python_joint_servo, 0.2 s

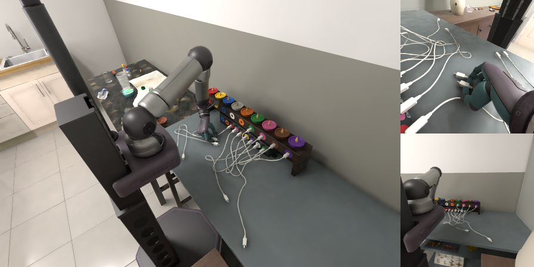R joints -14 73 24 85 137 -78 47, 415 97 2, 21 -45 -87, -91 -42 0, 1, tips 20 35 107, 18 58 108, 7 45 63, -10 43 56, -22 42 51. Torso joints 777. Base. Camera -40 -634 801, 35 67 -65, 82 -55 -13
arm.servo_j([-0.245, 1.281, 0.422, 1.486, 2.383, -1.362, 0.820])
arm.gripper.move(0.001)
arm.move_thumb(0.020, 0.035, 0.107)
arm.move_index(0.018, 0.058, 0.108)
arm.move_middle(0.007, 0.045, 0.063)
arm.move_ring(-0.010, 0.043, 0.056)
arm.move_little(-0.022, 0.042, 0.051)
torso.move(0.777)
base.move(0.000, 0.000, 0.000)

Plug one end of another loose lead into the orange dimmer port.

arm.servo_j([-0.265, 1.209, 0.439, 1.544, 2.349, -1.396, 0.771])
arm.gripper.move(0.000)
arm.move_thumb(0.020, 0.055, 0.094)
arm.move_index(0.023, 0.039, 0.096)
arm.move_middle(0.007, 0.046, 0.061)
arm.move_ring(-0.010, 0.044, 0.055)
arm.move_little(-0.021, 0.041, 0.051)
